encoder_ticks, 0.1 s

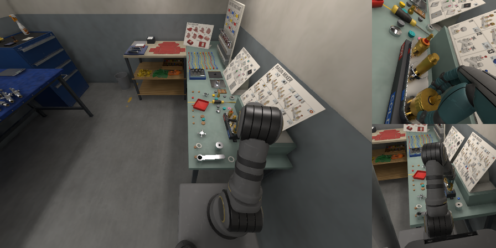R joints 1 28 -21 112 8 6 8, 513 -171 890, 0 2 -100, 84 -54 -1, 32, tips 13 17 104, 20 62 105, 6 62 105. Torso joints 548. Base. Head 0 50. Camera 17 158 1516, 64 0 -77, 0 -100 0
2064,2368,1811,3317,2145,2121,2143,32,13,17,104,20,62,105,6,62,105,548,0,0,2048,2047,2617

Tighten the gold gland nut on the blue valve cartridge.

1750,2500,1506,3269,2096,2245,2563,17,15,39,98,18,51,103,5,51,102,549,0,0,2048,2047,2617
